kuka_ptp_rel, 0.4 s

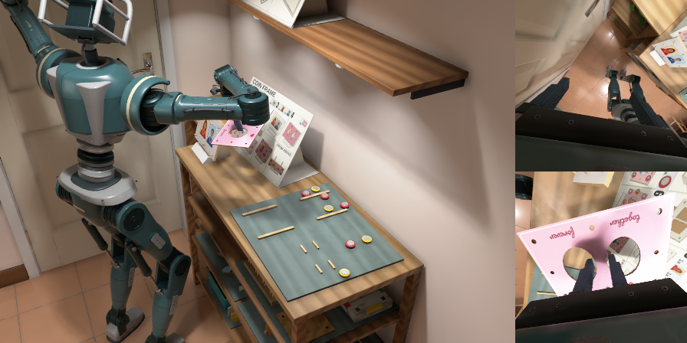R joints 103 70 -103 129 78 -86 -40, 393 -292 1024, 24 -12 -96, 96 19 21, 27. L joints -1 135 28 96 -41 104 -156, 338 336 1323, 0 0 -100, 0 -100 0, 110. Torso joints 442. Base. Camera -857 -1281 1879, 67 49 -55, 59 -81 -1

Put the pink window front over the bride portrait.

R: PTP_REL {A1 1.97, A2 -20.13, A3 -1.19, A4 1.70, A5 -5.42, A6 -4.46, A7 8.27}
R: GRIP(0.0)
L: PTP_REL {A1 0.02, A2 0.06, A3 0.03, A4 -0.06, A5 0.05, A6 0.05, A7 0.00}
